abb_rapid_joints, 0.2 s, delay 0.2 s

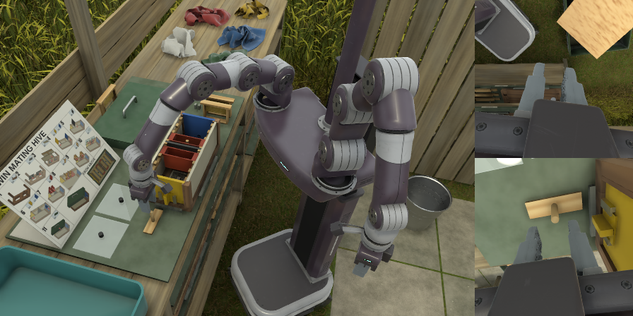R joints -13 65 1 72 -1 43 54, 558 -73 121, -1 -1 -100, -64 -77 1, 36. L joints 72 -1 25 126 -1 30 57, 139 439 269, -1 1 -100, 78 63 0, 24. Torso joints 875. Base. Camera 639 719 1151, -31 -61 -73, -91 42 3
T_ROB_R: MoveAbsJ [-13.2,64.7,0.7,71.9,-0.6,43.0,53.7], vmax, fine, tool0;
T_ROB_R: g_MoveTo 35.6;
T_ROB_L: MoveAbsJ [72.3,-1.2,24.8,126.0,-0.8,30.1,57.3], vmax, fine, tool0;
T_ROB_L: g_MoveTo 24.0;
Set_torso [875.4];
Set_base [0.0,0.0,0.0];

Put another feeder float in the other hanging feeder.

T_ROB_R: MoveAbsJ [-13.2,66.9,1.6,70.9,-0.5,40.6,53.7], vmax, fine, tool0;
T_ROB_L: MoveAbsJ [72.3,-1.2,24.8,126.0,-0.8,30.1,57.4], vmax, fine, tool0;
Set_base [0.1,0.0,0.0];
